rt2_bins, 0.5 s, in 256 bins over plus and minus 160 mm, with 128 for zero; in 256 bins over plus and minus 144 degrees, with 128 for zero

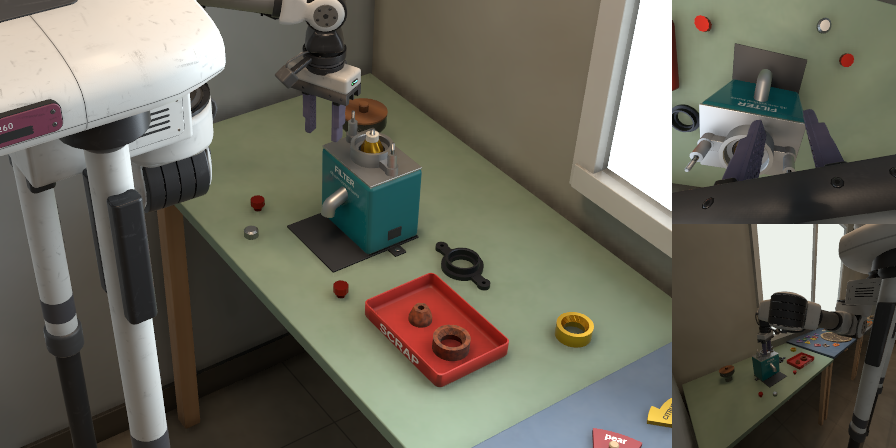R 614 192 211, 0 0 -100, -43 90 0, 40. Base. Camera -245 -1120 1212, 44 66 -61, 83 -55 2

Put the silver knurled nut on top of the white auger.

0 59 160 56 128 128 152 162 128 128 128
